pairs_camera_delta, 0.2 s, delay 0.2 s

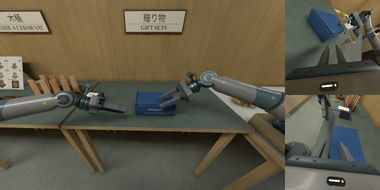R 111 42 560, -82 45 35, 3 -58 81, 58. L -106 85 520, 87 26 42, 49 -36 -79, 27. Base. Head 6 33. Camera 1291, 0 -84 -55

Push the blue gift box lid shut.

R: position x=+1 y=+5 z=+5 rotation rx=-2.2 ry=+0.1 rz=-0.3 | L: position x=-105 y=-12 z=+7 rotation rx=-12.5 ry=-1.1 rz=-13.8 | base forward=+0 left=+0 turn_left=+0.0 | head pan=-0.1 tilt=+0.0
